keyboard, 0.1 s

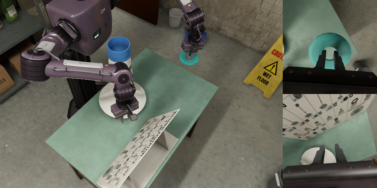R -50 933 526, 0 100 0, -85 0 -52, 28. L 303 986 970, 0 100 0, 97 0 24, 20. Base. Camera 1915, 2 82 58, 100 -2 0

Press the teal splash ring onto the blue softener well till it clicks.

L> a2 r27 s1 e4 z4
